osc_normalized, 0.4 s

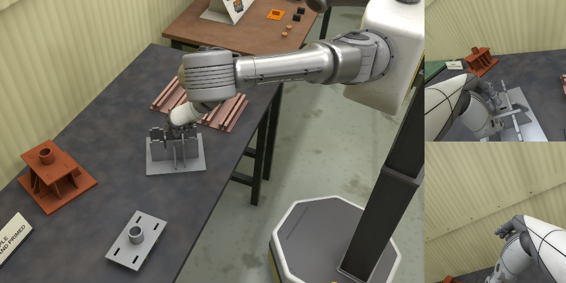R 656 -32 503, 13 88 -46, 99 -10 10, 104, tips 9 -10 133, 25 112 135, 7 113 135, -11 113 131. L 522 386 118, 17 -19 -97, -63 -78 4, 24, tips 15 -30 134, 28 -70 133, 8 -69 135, -11 -42 68. Camera -120 1122 1037, 41 -58 -71, -82 -58 0

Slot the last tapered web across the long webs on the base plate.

[0.000, -0.002, 0.000, 0.000, 0.000, 0.000, -1.00, 0.000, 0.000, 0.000, 0.000, 0.000, 0.000, 0.000, 0.000, 0.000, 0.000, 0.000, 0.000, 0.051, -0.363, 0.242, 0.006, -0.014, -0.286, 0.52, -0.001, -0.007, 0.002, -0.013, 0.019, 0.009, -0.006, 0.001, -0.002, 0.000, -0.009, 0.013]
